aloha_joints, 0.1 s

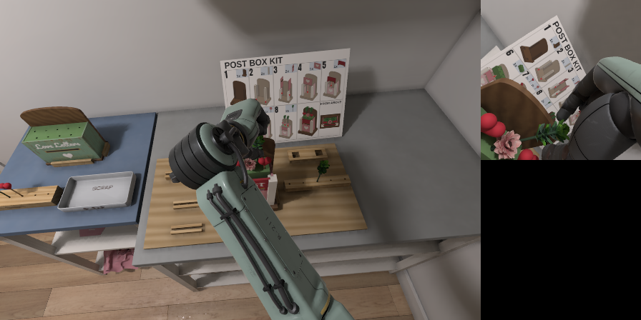R joints -21 9 108 -46 -83 18, 620 26 1073, 9 -49 -87, 95 -22 22, 21, tips 19 29 148, 20 84 150, 8 54 79, -13 50 72. Torso joints 815. Base. Camera 283 143 1506, 56 -12 -82, -28 -96 -5
[-0.359, 0.161, 1.877, -0.804, -1.450, 0.318, 0.19, 0.019, 0.029, 0.148, 0.020, 0.084, 0.150, 0.008, 0.054, 0.079, -0.013, 0.050, 0.072, 0.815, 0.000, 0.000, 0.000]

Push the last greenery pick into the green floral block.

[-0.359, 0.161, 1.877, -0.804, -1.450, 0.318, 0.20, 0.019, 0.027, 0.148, 0.020, 0.085, 0.150, 0.008, 0.052, 0.088, -0.013, 0.049, 0.077, 0.815, 0.000, 0.000, 0.000]
